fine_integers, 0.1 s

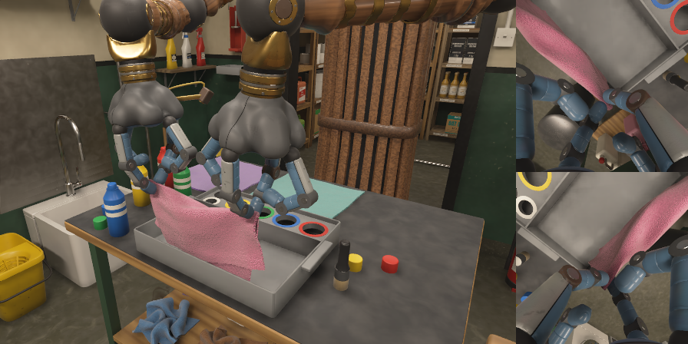R 831 -96 170, 0 12 -99, 100 0 0, 1, tips 0 1 172, 34 0 132, 1 21 181, -34 0 132. L 841 117 175, 0 -12 -99, -100 1 0, 0, tips 0 16 182, 35 0 132, 0 -3 172, -34 0 132. Base. Camera 1231 398 428, -77 -52 -37, -56 83 0
83130,-9596,16972,-21588,-21604,-1314,61,0,58,17184,3397,6,13219,73,2080,18070,-3409,5,13218,84089,11703,17496,21517,-21653,1343,0,0,1565,18169,3453,-23,13205,-14,-341,17244,-3405,-25,13216,0,0,0

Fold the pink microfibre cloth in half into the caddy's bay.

83149,-9599,16963,-21594,-21605,-1301,0,0,392,16961,3407,5,13287,-27,828,17461,-3416,7,13286,84108,11721,17489,21514,-21645,1351,0,0,352,17540,3465,-24,13197,-21,313,16851,-3402,-15,13280,8,0,-4
